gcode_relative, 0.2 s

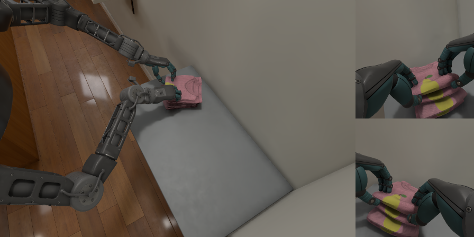R 605 61 83, 34 31 -89, 94 -12 32, 30, tips 15 24 124, 21 69 126, 4 69 125, -12 70 122. L 620 158 82, 26 -39 -88, -94 12 -33, 29, tips 15 -25 124, 21 -69 125, 4 -69 125, -13 -70 122. Base. Camera 444 -500 816, 18 50 -85, 95 -30 2

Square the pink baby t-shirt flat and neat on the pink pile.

T1 G91 G1 X0.0 Y0.0 Z0.0 A0.0 B0.0 C0.0 S20.7
T1 M100 (thumb) 0.1 0.9 0.0
T1 M100 (index) 0.0 -4.0 0.0
T1 M100 (middle) 0.0 -2.0 0.0
T1 M100 (ring) 0.0 -3.5 0.0
T2 G91 G1 X0.0 Y0.0 Z0.0 A0.0 B0.0 C0.0 S22.0
T2 M100 (thumb) 0.0 -1.6 0.0
T2 M100 (index) 0.0 2.1 0.0
T2 M100 (middle) 0.0 2.6 0.0
T2 M100 (ring) 0.0 2.6 0.0
